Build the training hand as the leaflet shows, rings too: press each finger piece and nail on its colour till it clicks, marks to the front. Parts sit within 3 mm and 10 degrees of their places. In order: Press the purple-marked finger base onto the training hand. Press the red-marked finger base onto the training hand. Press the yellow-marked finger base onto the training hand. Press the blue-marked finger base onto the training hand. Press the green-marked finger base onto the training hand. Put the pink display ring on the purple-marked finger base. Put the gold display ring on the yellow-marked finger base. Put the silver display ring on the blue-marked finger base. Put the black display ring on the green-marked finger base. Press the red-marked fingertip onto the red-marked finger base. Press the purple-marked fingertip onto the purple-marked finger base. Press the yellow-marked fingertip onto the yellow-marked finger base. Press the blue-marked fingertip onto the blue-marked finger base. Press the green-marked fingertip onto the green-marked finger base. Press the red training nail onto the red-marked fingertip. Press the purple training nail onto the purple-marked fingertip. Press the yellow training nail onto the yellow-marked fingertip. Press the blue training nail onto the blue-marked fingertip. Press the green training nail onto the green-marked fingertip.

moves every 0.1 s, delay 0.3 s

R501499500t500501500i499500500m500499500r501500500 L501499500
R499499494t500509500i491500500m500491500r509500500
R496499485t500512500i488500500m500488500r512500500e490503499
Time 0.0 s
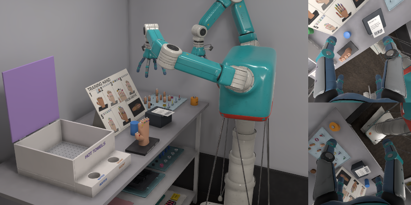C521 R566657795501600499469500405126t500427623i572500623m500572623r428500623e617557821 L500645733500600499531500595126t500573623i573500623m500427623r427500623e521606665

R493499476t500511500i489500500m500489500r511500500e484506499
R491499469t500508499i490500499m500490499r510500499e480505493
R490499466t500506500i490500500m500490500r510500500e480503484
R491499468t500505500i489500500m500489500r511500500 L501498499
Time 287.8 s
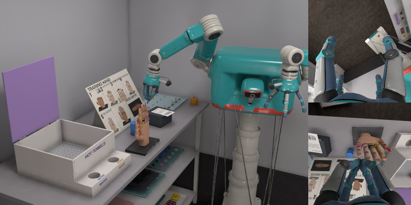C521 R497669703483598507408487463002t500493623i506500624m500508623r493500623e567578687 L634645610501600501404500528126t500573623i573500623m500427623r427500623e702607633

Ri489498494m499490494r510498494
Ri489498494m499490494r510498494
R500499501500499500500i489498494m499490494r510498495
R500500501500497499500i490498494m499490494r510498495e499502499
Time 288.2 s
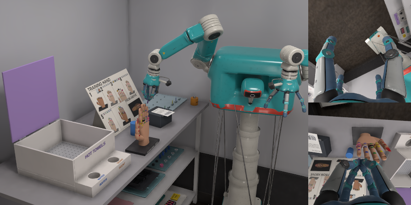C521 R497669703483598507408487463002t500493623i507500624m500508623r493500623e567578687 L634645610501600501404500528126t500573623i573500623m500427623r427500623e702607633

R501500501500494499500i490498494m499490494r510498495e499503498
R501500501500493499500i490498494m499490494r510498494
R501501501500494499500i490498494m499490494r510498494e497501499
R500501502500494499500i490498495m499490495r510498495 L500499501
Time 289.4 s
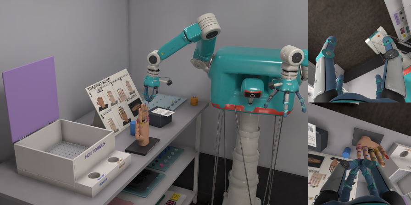C521 R497671703485599504418490444002t500493623i507500624m500508623r493500623e565577688 L634645610501600501404500528126t500573623i573500623m500427623r427500623e702607633

R500503501i490497494m499490495r510497495
R500503501i490497495m499490495r510497495
R499503502i490497494m499490494r510497494
R497502503i490497494m499490494r510497494
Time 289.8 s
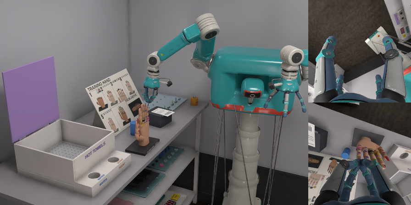C521 R497673703486599504419491442002t500493623i507500624m500508623r493500623e563577688 L634645610501600501404500528126t500573623i573500623m500427623r427500623e702607633

R496501503i490497494m499490494r510497494
R497501502i490497495m499490495r510497495
R498501501i490497495m499490495r510497495
R499501501i490497495m499490495r510497495
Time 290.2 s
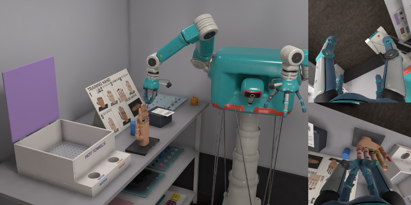C521 R496674703486599504419491442002t500493623i507500623m500508623r493500623e562578687 L634645610501600501404500528126t500573623i573500623m500427623r427500623e702607633

R500501501i490497494m499490494r510497494
R500501501i490497494m499490494r510497494
R500501501i490497494m499490494r510497494
R500501501i490497495m499490495r510497495
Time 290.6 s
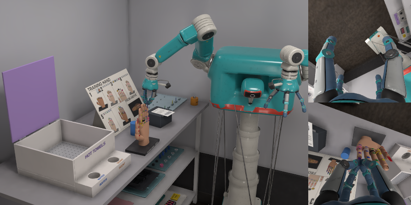C521 R495675704486599504419491443002t500493623i507500624m500508623r493500623e560578687 L634645610501600501404500528126t500573623i573500623m500427623r427500623e702607633

R500501501499499499500i490497495m499490495r510497495
R499500501498499498500i490497495m499490495r510497495
R499499501498500496500i488500493m499489493r510497494
R499499502498500496500m499489493r510496494
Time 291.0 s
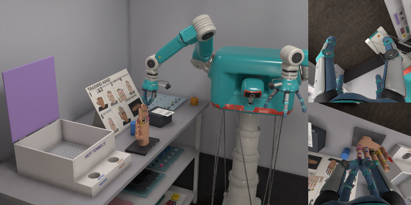C521 R495676704486599504419491442002t500493623i507500624m500508623r493500623e559579687 L634645610501600501404500528126t500573623i573500623m500427623r427500623e702607633

R499500502499500497500m499489493r510496494
R499499501i489500494m499489494r510496495
Rm499489494r510496495
Rm499490495r510496495
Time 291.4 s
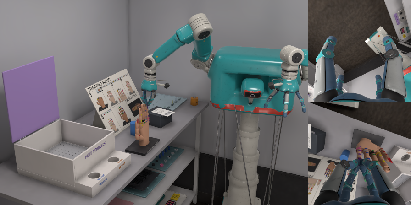C521 R495677704491600501419493442002t500493623i506500623m500508623r493500623e555578688 L634645610501600501404500528126t500573623i573500623m500427623r427500623e702607633

Rm499489494r510496494
R500500501499500500500t500511493i482500488m499482489r516496490
R500501501t500518488i473500479m499474480r525497481
R500502501t500521485i469500474m499470475r529497477
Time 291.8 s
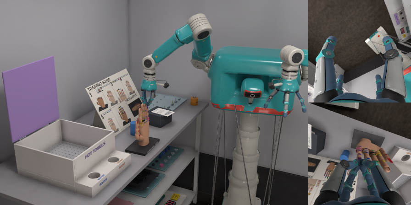C521 R495677704492600501419494442002t500493623i506500624m500508623r493500624e555578688 L634645610501600501404500528126t500573623i573500623m500427623r427500623e702607633

R500503501m499470475r528497476
R500504501m499471476r528497477
R500505501500500499500m499471476r528497477
R500506501m499471476r528497478
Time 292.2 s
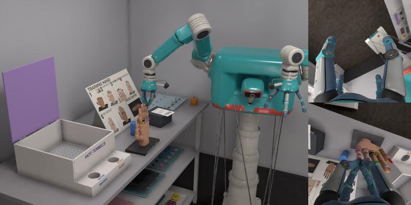C521 R495677704492600500419493442000t500493623i505500623m500507622r494500623e554578689 L634645610500600500404500528126t500573623i573500623m500427623r427500623e702607633

R500508501m499471476r528497478
R500509501m499471476r528497478
R499499500500500500500m500472477r529500476
R500499500
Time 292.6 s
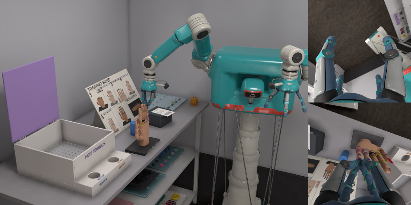C521 R495678704492600500419493442000t500493622i505500623m500507622r494500623e553578689 L635645610500600500404500528126t500573623i573500623m500427623r427500623e702607633

hold
hold
hold
hold
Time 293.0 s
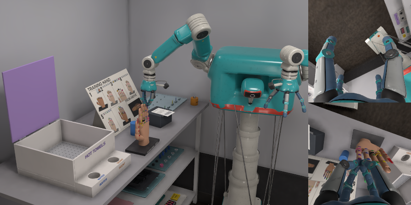C521 R495678704492600500419493442000t500493622i505500622m500507622r494500623e554578689 L634645610501600501404500528126t500573623i573500623m500427623r427500623e702607633

R500497500
R500495500
R500495500
R500495501500500500500
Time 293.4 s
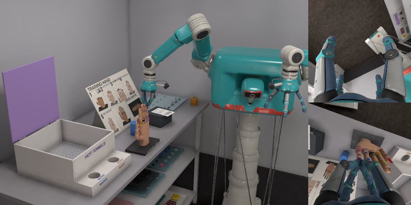C521 R495678704492600500419493442000t500493622i505500622m500507622r494500623e554578689 L634645610501600501404500528126t500573623i573500623m500427623r427500623e702607633

hold
hold
R501498501
hold
